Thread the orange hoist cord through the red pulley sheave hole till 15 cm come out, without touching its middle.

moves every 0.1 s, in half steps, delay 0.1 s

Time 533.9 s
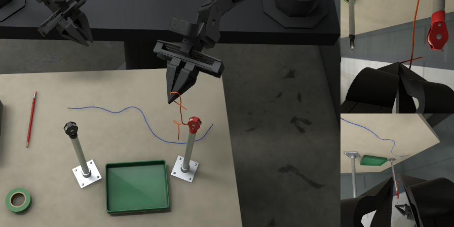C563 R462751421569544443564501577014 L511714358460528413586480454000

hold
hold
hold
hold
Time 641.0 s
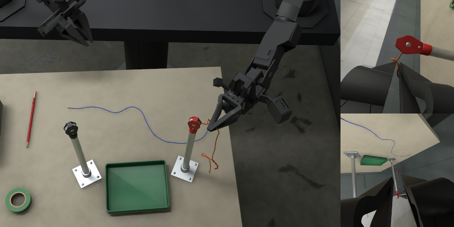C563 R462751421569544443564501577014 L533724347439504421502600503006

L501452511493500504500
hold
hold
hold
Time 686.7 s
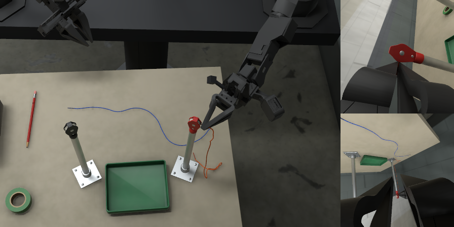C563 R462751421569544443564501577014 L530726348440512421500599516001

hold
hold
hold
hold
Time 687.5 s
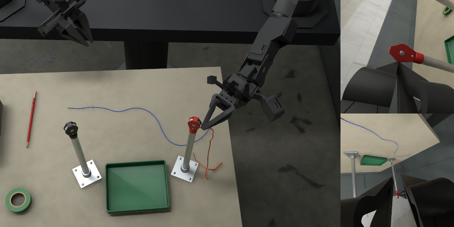C563 R462751421569544443564501577014 L530726348440512421500599515001

L495468507492502502500
L498458505491502505500
L503448505
L505438504490500507500
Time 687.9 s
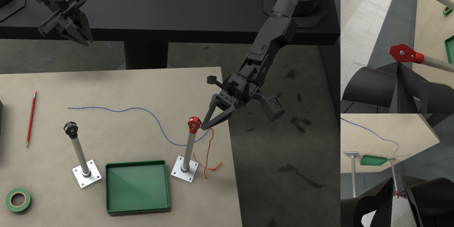C563 R462751421569544443564501577014 L530726348440512421500599515001

L508428503488500508500
L510420502487498509500
L516410501486498512500
L518402500484498513500
L522392500483498515500
L526384498481498516500
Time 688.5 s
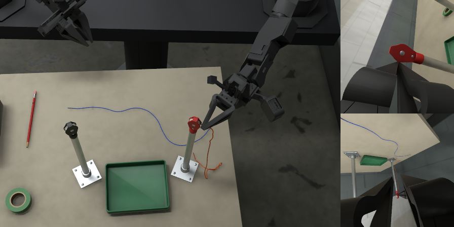C563 R462751421569544443564501577014 L530726348439512421499599516001

L528376497480496517500
L529374496480496517500
hold
hold
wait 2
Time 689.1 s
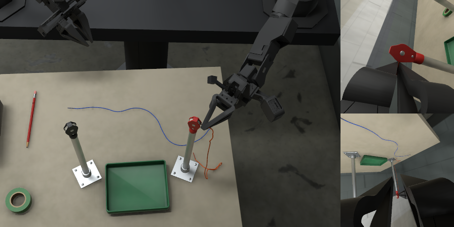C563 R462751421569544443564501577014 L530726348439512421499599517001

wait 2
L535374493
L540374491480494519500
L545376486
L550376484480492519500
L555376481481490521500
L561376478
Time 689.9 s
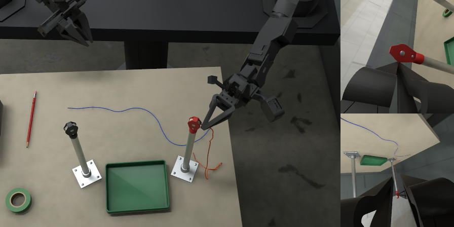C563 R462751421569544443564501577014 L530726348439512422498599517001

L568378474483488520500
L573378472
L578378467483486520500
L581378465483484520500
hold
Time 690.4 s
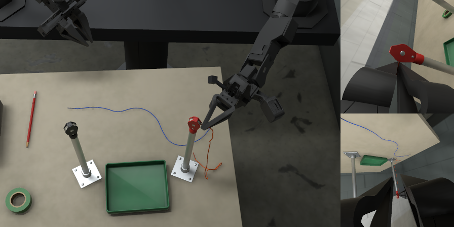C563 R462751421569544443564501577014 L530726348439513422497598518001

hold
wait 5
L581378465480488519500
L578380465479490520500
L578380463479494520500
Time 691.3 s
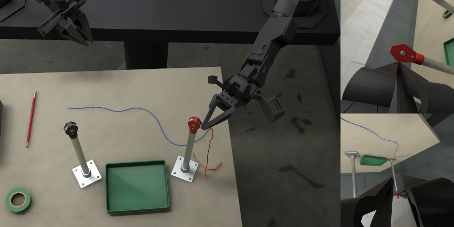C563 R462751421569544443564501577014 L530726348439513422497598518001

L575382462479496520500
L573384463479498520500
L573388463480498517500
L570392462480498517500
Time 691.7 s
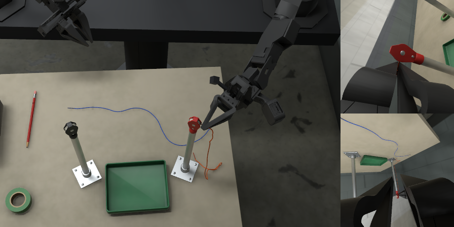C563 R462751421569544443564501577014 L530726348435511425497598517001

L569396463481498516500
L565400465483500515500
L563404466485500514500
L561410466487500514500
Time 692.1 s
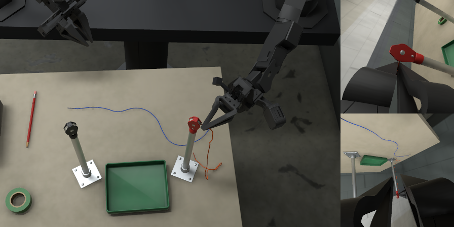C563 R462751421569544443564501577014 L530726348430510429497599517001

L560418467488500511500
L559424470489502510500
L557432471491502509500
L556440474492502506500
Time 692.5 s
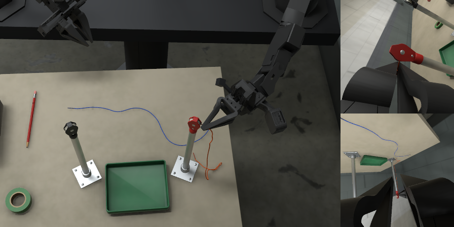C563 R462751421569544443564501577014 L530726348425510434498598518001

L554446475494502505500
L554448475
hold
hold
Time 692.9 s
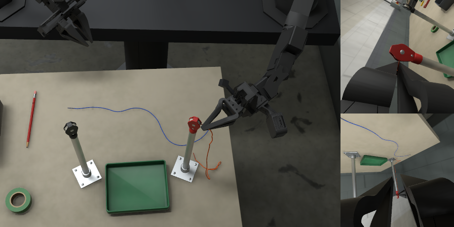C563 R462751421569544443564501577014 L530726348422511438499598519001

hold
hold
hold
hold
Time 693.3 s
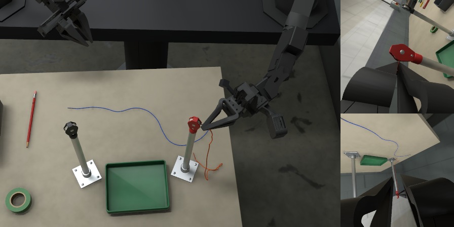C563 R462751421569544443564501577014 L530726348422511439499598519001

hold
hold
hold
hold
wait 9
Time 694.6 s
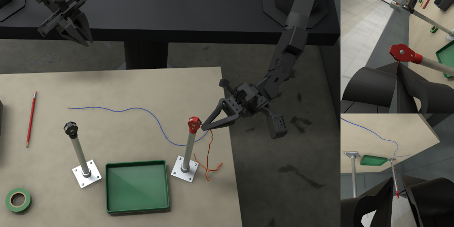C563 R462751421569544443564501577014 L530726348422511439499598519001

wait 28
L546452481493490504500
L538454487494488501500
L530456494495488498500
L521458501496488497500
L513460507496488497500
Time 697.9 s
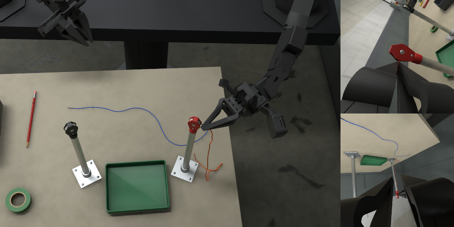C563 R462751421569544443564501577014 L530726348423512437500598519001

L505462511498488496500
L502462513497490495500
L500462513498490496500
L500462513496490497500
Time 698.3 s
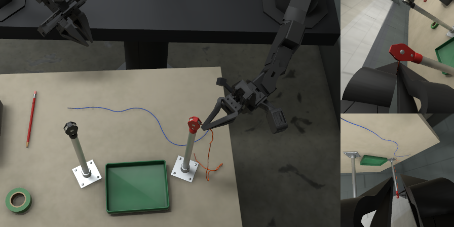C563 R462751421569544443564501577014 L530726348427516433501598522001

L500462513496490497500
L500464513498490496500
L502464513499490498500
L502464513499490498500
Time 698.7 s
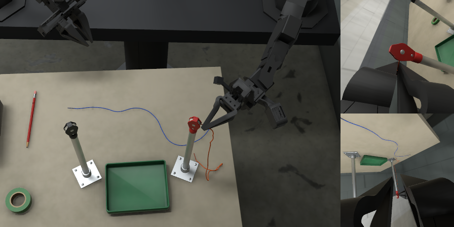C563 R462751421569544443564501577014 L530726348432519429502597524001

L502464513497490499500
L502464513497490499500
L500464513497490499500
hold
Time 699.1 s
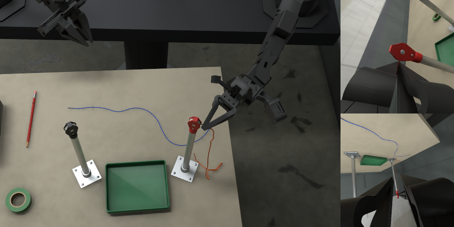C563 R462751421569544443564501577014 L530726348437522426502596526001

hold
hold
hold
L498466514496498500500
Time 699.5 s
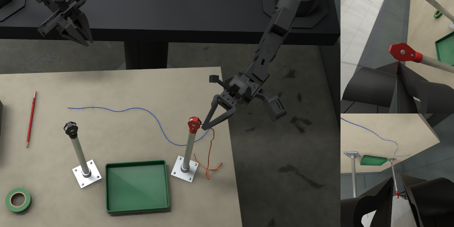C563 R462751421569544443564501577014 L530726348439523424502596527001

L495466516497496499500
L494466519499494498500
L490468521499494498500
L488470520498494496500
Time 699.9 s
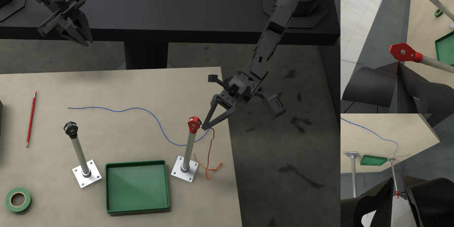C563 R462751421569544443564501577014 L531726348442525422502595530001

L486470521498494496500
L486474521498494496500
L484474522498494496500
L484474522496496497500
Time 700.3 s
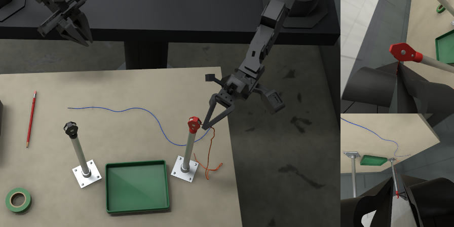C563 R462751421569544443564501577014 L531726348448527419501595531001

hold
L485476523497500499500
hold
hold
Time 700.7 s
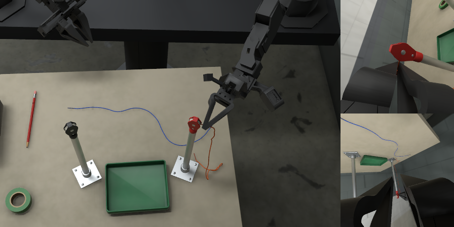C563 R462751421569544443564501577014 L531725348450527417501595530001

hold
hold
hold
hold
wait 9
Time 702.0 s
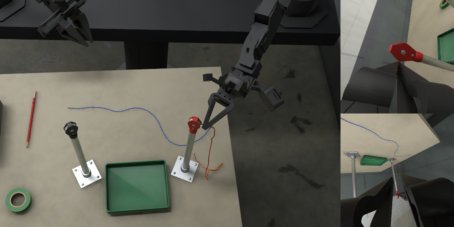C563 R462751421569544443564501577014 L531725348451526417501595530001

hold
hold
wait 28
L486478521
hold
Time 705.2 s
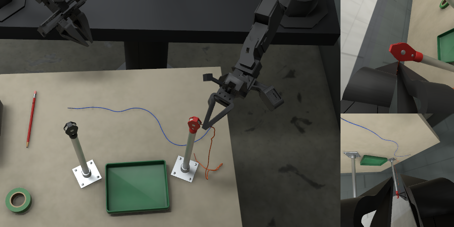C563 R462751421569544443564501577014 L531725348451526417501595530001

L484478522500506500500
L484478522500508500500
L484478522500512500500
L483476520497516499500
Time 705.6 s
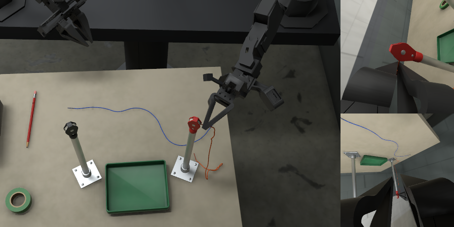C563 R462751421569544443564501577014 L531726349450527418500595531001

L482474518494518501500
L482472518492518502500
L480470517493520504500
L479468515495518507500
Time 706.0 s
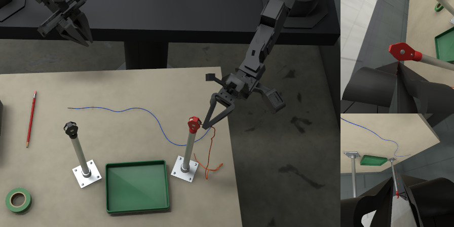C563 R462751421569544443564501577014 L531726349445527421504595529001

L479466515492520506500
L479464515490520503500
L480464514490518503500
hold
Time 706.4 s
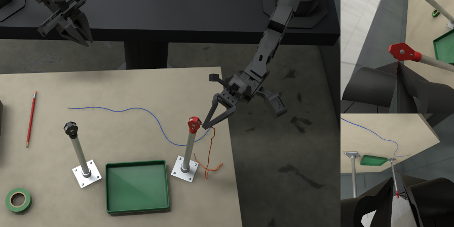C563 R462751421569544443564501577014 L531726349439526425504596529001

hold
hold
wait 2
L501472502495500503500
hold
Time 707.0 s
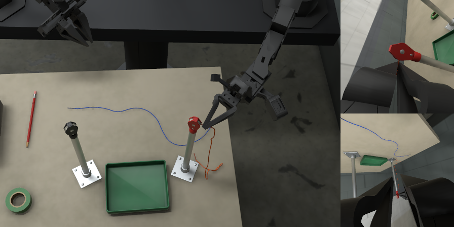C563 R462751421569544443564501577014 L531726349438525426504596529001

hold
hold
hold
L501472502495500503500
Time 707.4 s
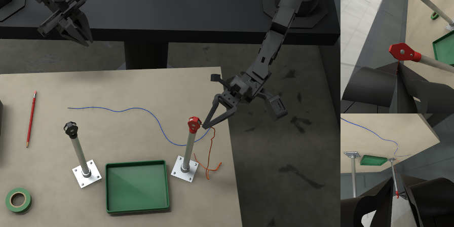C563 R462751421569544443564501577014 L531726349438525426504596529001

hold
hold
hold
hold
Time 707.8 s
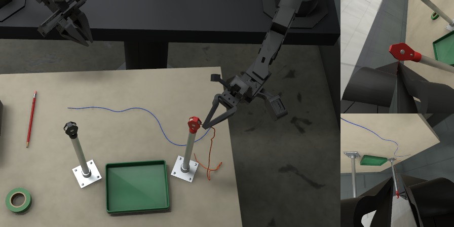C563 R462751421569544443564501577014 L531726349438525426504596529001

hold
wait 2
L501472502495500503510
L501472502495500503508
hold
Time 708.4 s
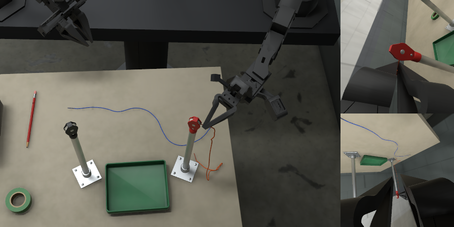C563 R462751421569544443564501577014 L531726349438525426503596529010

hold
L499472503494502501500
L496470505493508499500
L493470504489514496500
